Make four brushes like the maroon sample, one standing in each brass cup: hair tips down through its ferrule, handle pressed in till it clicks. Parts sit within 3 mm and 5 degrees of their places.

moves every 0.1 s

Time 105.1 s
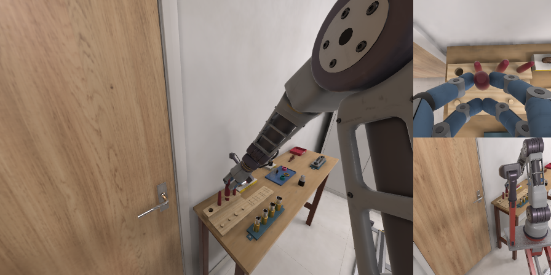C520 R533606383470587539580501560014t518485646i518515646m482506645r482494645e551487290

R553498505500513499500
R553498505500513499500
R553498505500513499500
R553499505500513500500
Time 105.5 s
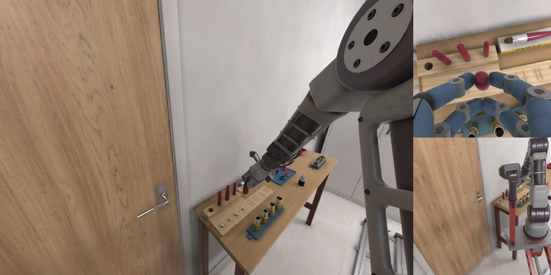C520 R555605386478587544590500544014t518485646i518515646m482506645r482494645e558487289

R553499504500513500500
R553498504500512499500
R552498505500512499500
R551499505500513500500
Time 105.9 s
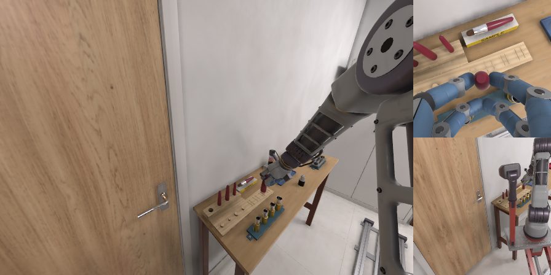C520 R578605388486587547596500527014t518485646i518515646m482506645r482494645e565488290

R547501505500512500500
R540504504500510499500
R526510502500506499500
R512513501
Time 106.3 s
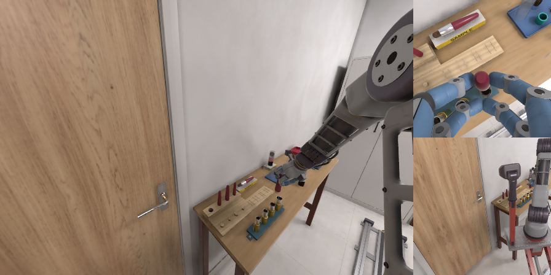C520 R595607389493587548599500514014t518485646i518515646m482506645r482494645e571491292

R503509501500501500500
R501504500
hold
hold
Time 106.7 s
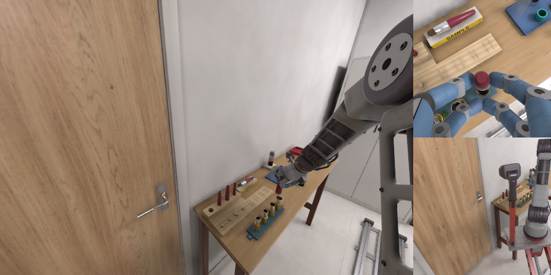C520 R596609390493587548599501513014t518485646i518515646m482506645r482494645e572492294

R500501497t500511496i500484494m500487494r500513494
R501503493t500513495i500481492m500484492r500516492
R502504491
R502505492500500501500m500484492
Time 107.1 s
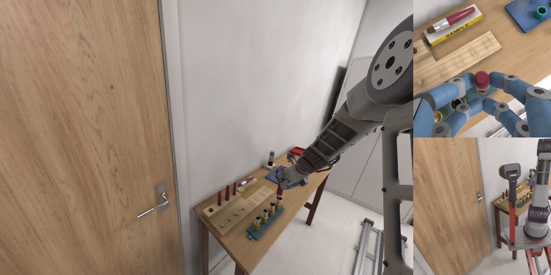C520 R596610387493587549599500512013t518485646i518515646m482505645r482495645e572491293

R501506495i500480492
R500508498
R499508500
R500508500
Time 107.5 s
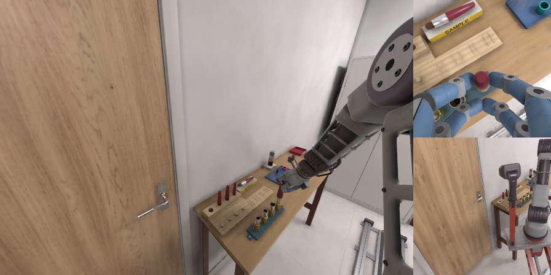C520 R596613386493587548599501513013t518485646i518514646m482505645r482495645e573492294

R500507500
R500506500
R500504500
hold
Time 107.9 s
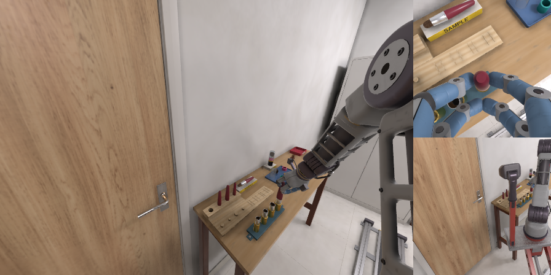C520 R596615386493587549599501513013t518485646i518514646m482505645r482495645e574493295

hold
R499503500t500518492i500476488m500479488r500522488
R499505500t500529484i500461475m500465474r500535474
R500507500t500536476i500452463m500456462r500544461
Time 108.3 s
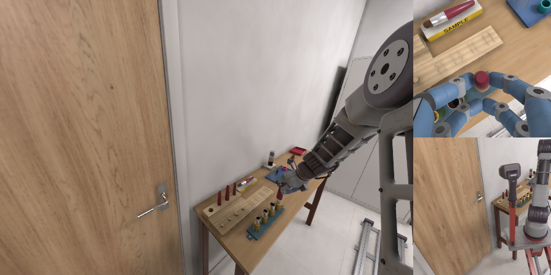C520 R596616386493587549599501513012t518486646i518514646m482505645r482495645e574493295

R500510499t500536476i500452463m500456461
R500512499i500452463
R499513499m500457462
R499513500
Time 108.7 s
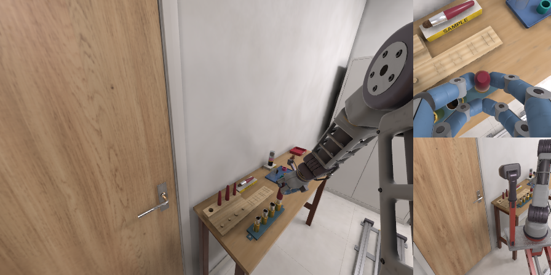C520 R597616386493586550599501513011t519487645i518514645m482504644r482496645e574494296

R499512500
R499507499
R500501499
R500497500
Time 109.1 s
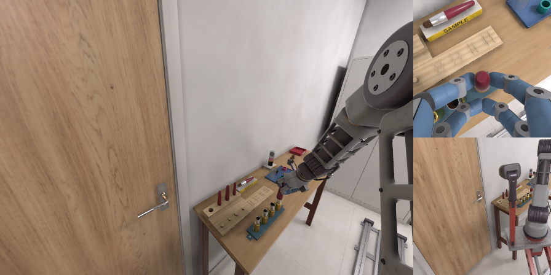C520 R596616386493587550599501513011t519487645i518514645m482504644r482496645e574493295

R500494500
hold
R500498500499500500500
hold
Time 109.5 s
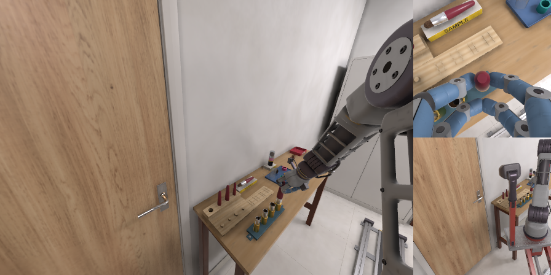C520 R596614386493587548599501513011t518487645i518514645m482504644r482496645e574493295

hold
R500503500t500528484i500460475m500465474r500536473
R500505500t500510496i500485494m500486493r500514493
R500505500t500499500i500499500m500499500r500501500
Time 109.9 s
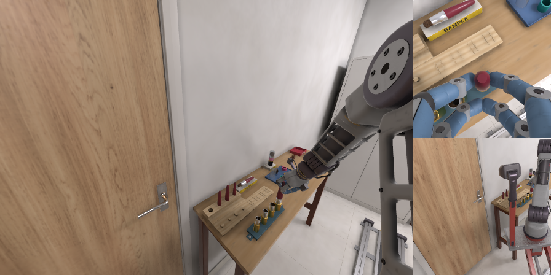C520 R596615386493587548599501513012t518486645i518515646m482505645r482495645e574493295

Ri500500499m500501500r500499500
Ri500500499
Rt500500499i500500499m500500499r500500499
Rt500498499i500502500m500501499r500498499
R500499500t500493500i500506500m500508500r500492500
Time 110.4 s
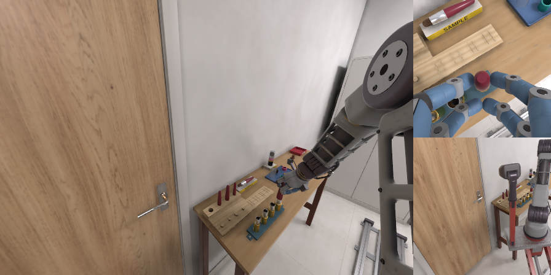C520 R596616386493587548599501513018t518483645i518517646m482507645r482492645e574493296

R500493500t500491501i500508501m500513501r500488501
R499485500t500494502i500505501m500512502r500488502
R495472501500499500500t500498501i500501500m500508501r500492501
R490464503500497500500
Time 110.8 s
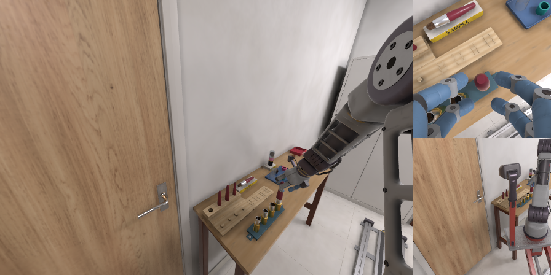C520 R596610386492587548599501513032t518476647i518523646m482519646r482480646e572491292

R478469505500495500500t500501500i500499500m500501500r500499500
R467483507500492500500t500506499i500492498m500492498r500508498
R458499509500490500500t500501500i500500501m500500501r500500501
R455512510501489500500t500502500i500498500m500498500r500503500
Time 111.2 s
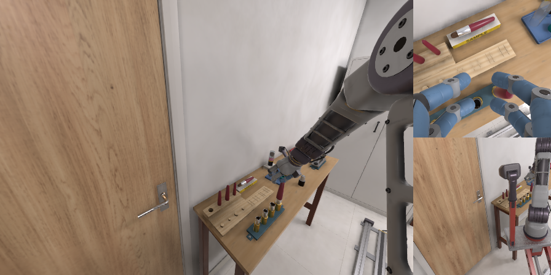C520 R583601389488587547597501523024t518479646i518519646m482517646r482483646e566488289

R453519510501488500500i500502501m500504501r500496501
R453518510500488500500
R453518510500489500500
R453519510501489500500
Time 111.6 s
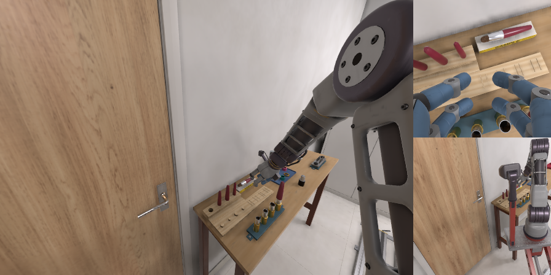C520 R563609393480587545592501539025t518479646i518521646m482520646r482480647e561491296

R453519510501489500500
R454519510500489501500
R455518510500489501500
R459516509500489500500
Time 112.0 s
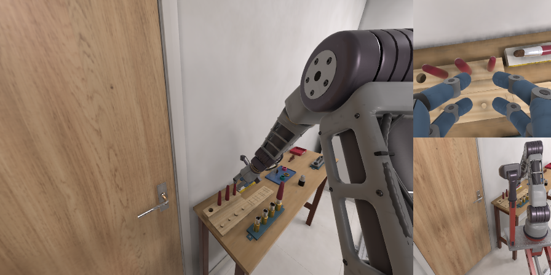C520 R543617397473587541584501554025t518479646i518521646m482521647r482479647e555496304

R469512507500492500500
R480508504501495500500
R490503502
hold
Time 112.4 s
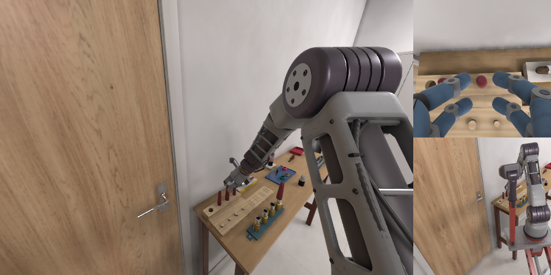C520 R533621399470587540580500560025t518479646i518521646m482521647r482479647e551499308

hold
hold
R500505500
R500511501
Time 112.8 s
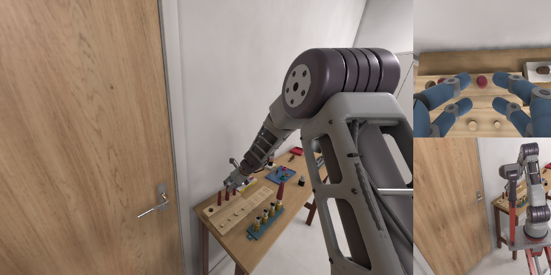C520 R533622399470587540580500560025t518479646i518521646m482521647r482479647e551499308

R500517501
R500520500t500501500i500499500m500498500r500502500
R499518500t500504500i500495500m500495500r500506500
R500514500
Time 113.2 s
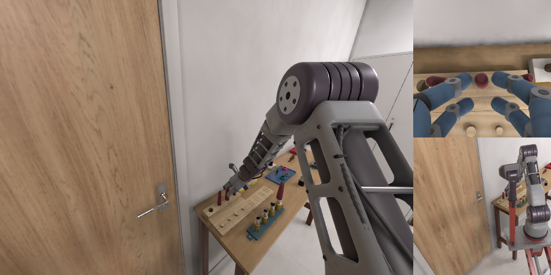C520 R533630399470587540580500560021t518482646i518518646m482518647r482482647e551503313

R500507500t500504500i500495500m500495500r500506500
Rt500504500i500495500m500495500r500506500
Rt500504500i500495500m500495500r500506500
Rt500499500i500501500m500495500r500506500
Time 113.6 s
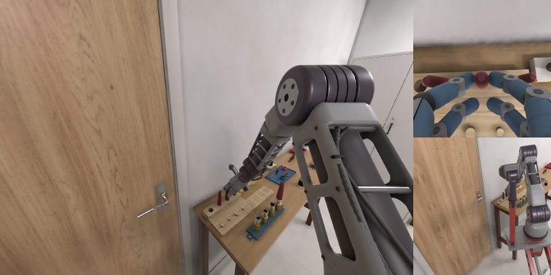C520 R533631399470587540580500560014t518485647i518515647m482512647r482489647e551503314

Ri500501500m500495500r500506500
Rm500495500r500506500
Rm500495500
Rt500501500i500498499m500499499r500502499
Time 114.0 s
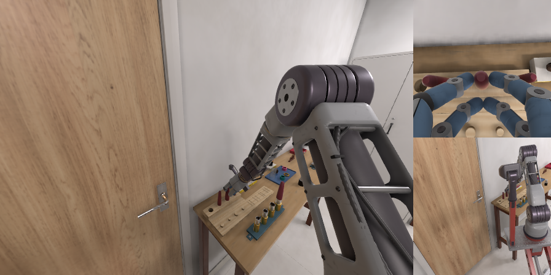C520 R533631399470587540580500560017t518483646i518516647m482508647r482494648e551503314

Rt500505499i500492498m500494497r500507497
Rt500501500i500498500m500497500r500502499
Rt500501500i500499500m500498500r500503499
R500499500t500504498i500494497m500493497r500508496
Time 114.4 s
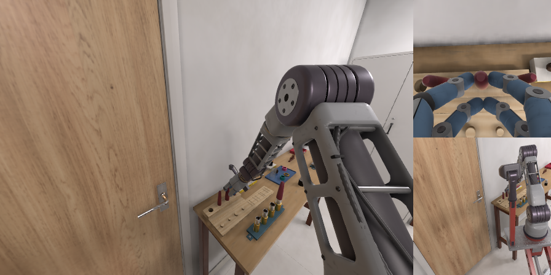C520 R533631399470587540580500560015t518484647i518515647m482508647r482494647e551503314

R500493500t500508497i500488495m500488494r500513494
R501485500t500509496i500487494m500487493r500514493
R505472498500501500500i500488495r500514493
R512463495500503500500t500509497m500487494
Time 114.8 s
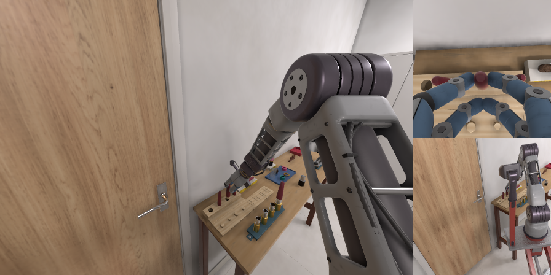C520 R534623398471587540580500560012t518485646i518513646m482507646r482496646e551500310

R525466490499506500500
R537477485499509500500
R544484482500511500500
R546487481500512500500
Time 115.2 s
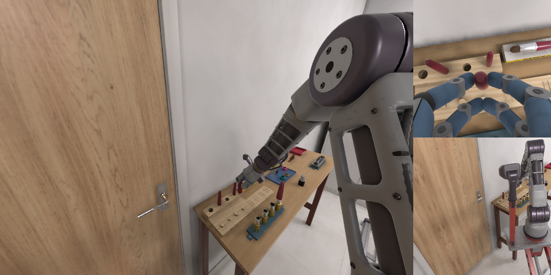C520 R550613392476587543588500548012t518485646i518513646m482507646r482496646e556493299

R547490481500512500500
R547490481500512500500
R546490481500512500500
R545490482499512500500
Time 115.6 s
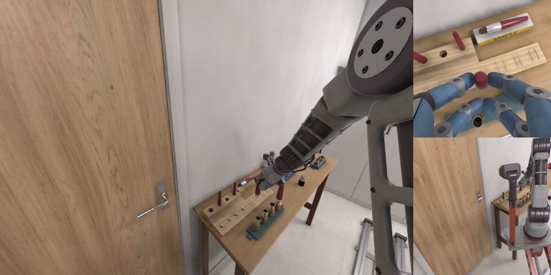C520 R570608384483587547595501532012t518485646i518513646m482507646r482496646e562488291

R541494484499511499500
R534499486500509499500
R521506491500506500500
R510511496
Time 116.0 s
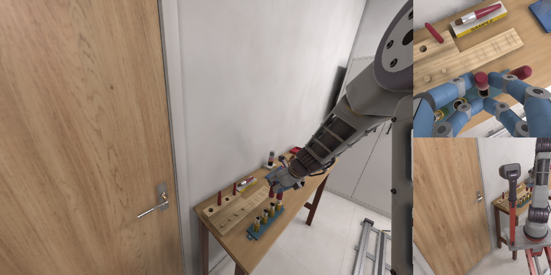C520 R582609380489587548598501521012t518485646i518513646m482507646r482496646e566487287

R503510500
R501504500500500499500
hold
hold
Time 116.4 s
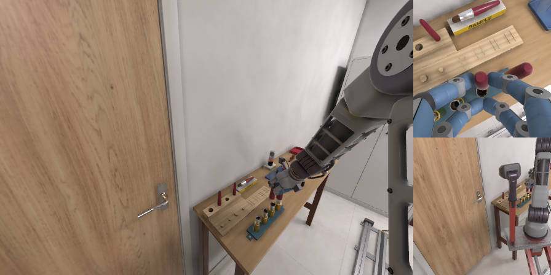C520 R583611380490587548598500521012t518485646i518513646m482507646r482496646e567488288

R500501496500500501500t500510496i500486495m500485493r500516492
R501503492t500513495i500483493m500482491r500519490
R502505491500500502500t500513494i500482492m500481490r500520489
R501505492t500513494
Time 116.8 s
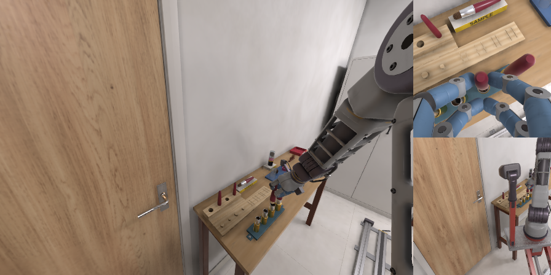C520 R583612377488587548598502521011t518486646i518513646m482507646r482496646e568487287

R501506495i500481492
R500507498
R500509499
R500509499
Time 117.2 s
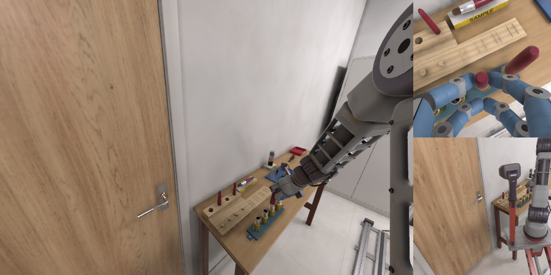C520 R583615376488587548598502521011t518486646i518513646m482507646r482496646e569488289

R500508500
R500506501
R500503500
hold
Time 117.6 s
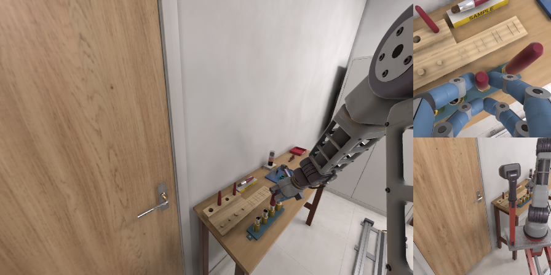C520 R584617376488587548598502521011t518486646i518513646m482507646r482496646e569489290

hold
hold
R500503500t500522489i500469482m500469480r500532479
R500504500t500533479i500455466m500456463r500544461
R500507500t500535477i500452463m500453459r500546457
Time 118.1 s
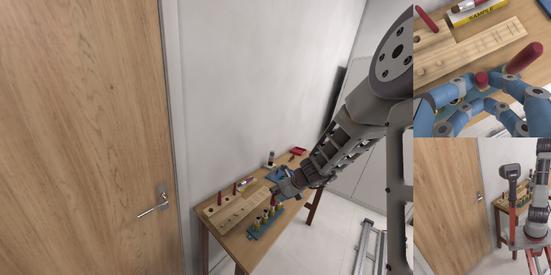C520 R584617376488587549598502521010t518487645i518513645m482506646r482497646e569489290

R500509500t500535477m500453458
R499511500
R499512500i500453464m500454459r500546457
R499512499i500452463
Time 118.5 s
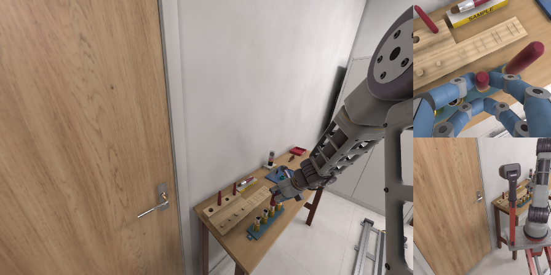C520 R584618376488586550598502521010t519488645i518513645m482506646r482497646e570490291

R499511499
R499506499
R499501500
R499497500
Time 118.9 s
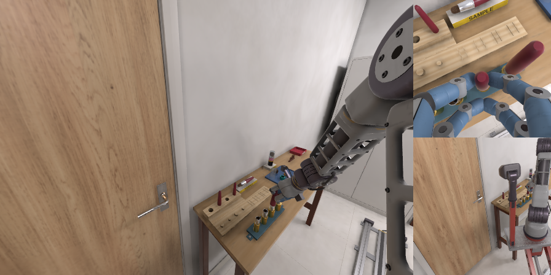C520 R584618376488586549598502521010t519487645i518513645m482506646r482497646e570489290

R500494500
R500494500
hold
hold
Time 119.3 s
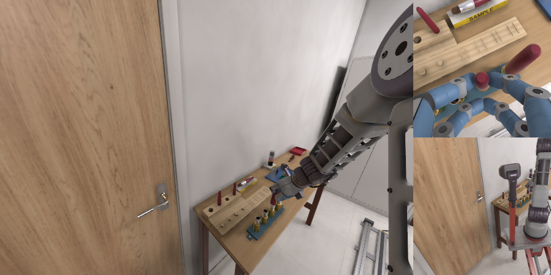C520 R584616376488587548598502521010t518487645i518513645m482506646r482497646e569489289

R500500500500500501500
hold
hold
R500503500t500527485i500461475m500462472r500538471
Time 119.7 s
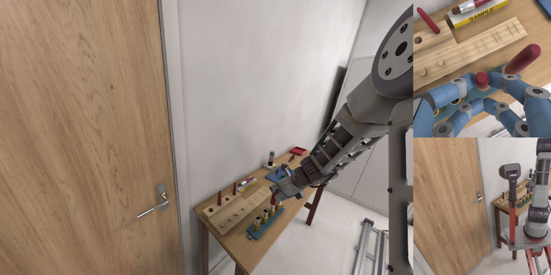C520 R584616376487587548598503521010t518487645i518513645m482506646r482497646e569489289

R500506500t500510496i500485494m500485493r500515492
Rt500499500i500500501m500499500r500501500
Rm500501500r500499500
Rt500500499i500500499
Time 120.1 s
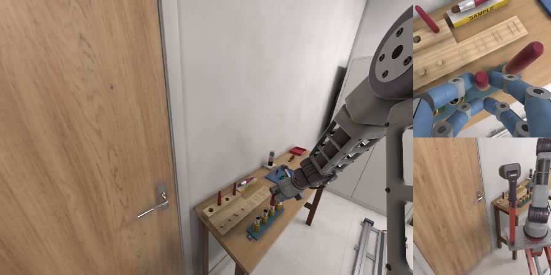C520 R584617376487587548598503521014t518484646i518515647m482508647r482495647e570489290

R500501500i500500499m500500499r500500499
Rt500499499i500502499m500502499r500498499
R500499500t500493500i500507500m500507500r500493500
R500492500t500490501i500509500m500511500r500489500
R499482500t500495502i500504501m500507501r500490501
